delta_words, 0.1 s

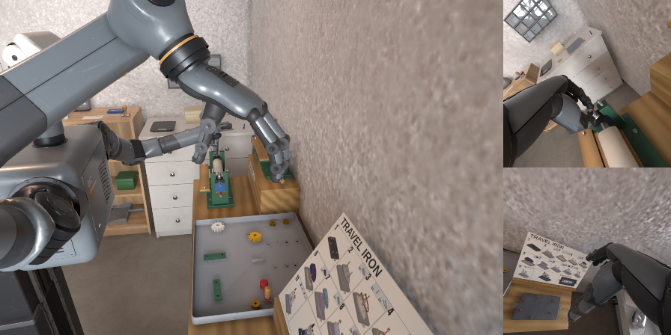R -18 186 405, 0 100 0, 98 0 -21, 96, tips 17 -13 122, 29 106 123, 6 107 125, -18 107 121. L -174 602 1417, 3 100 -1, 15 -1 -99, 4, tips 16 -31 124, 25 -59 125, 6 -45 65, -13 -42 57. Base. Camera 775, 0 44 90, 100 -1 0

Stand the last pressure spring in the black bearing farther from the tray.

R right 0t500500500r500500500 L right 0 open 1t500501500i500499500m500500500r500500500 B500500500
